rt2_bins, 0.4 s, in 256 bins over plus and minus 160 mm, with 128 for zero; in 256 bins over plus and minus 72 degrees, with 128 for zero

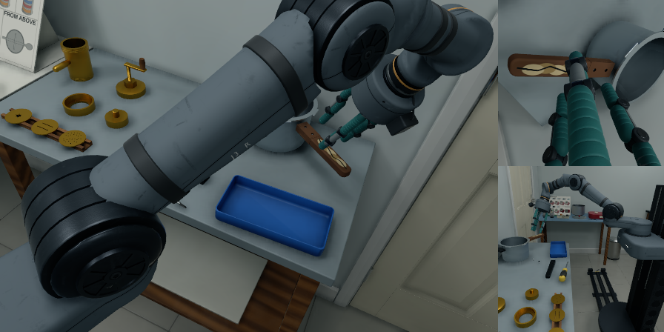R 688 -200 138, 26 39 -88, -45 86 24, 51. Base. Camera 66 -242 592, 68 23 -69, 41 -91 10

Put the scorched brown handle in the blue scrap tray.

0 130 129 123 129 128 128 164 128 128 128
